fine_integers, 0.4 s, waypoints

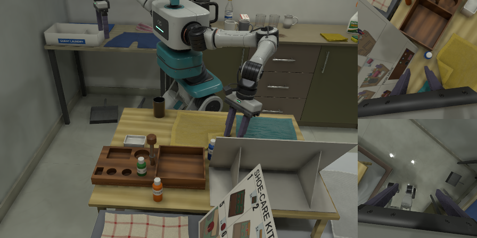R 390 -204 257, 0 0 -100, 0 -100 0, 128. L 146 706 116, 17 3 -98, 20 -98 0, 49. Base. Camera 718 1435 809, -36 -75 -56, -91 42 2
39011,-20385,25725,-31397,14,13,12800,14608,70560,11621,-30976,-3084,-2782,4862,0,0,0

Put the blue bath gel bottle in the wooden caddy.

39015,-20387,25719,-31400,13,15,12800,20321,66642,12177,-31363,800,-2633,4862,-8,-3,1
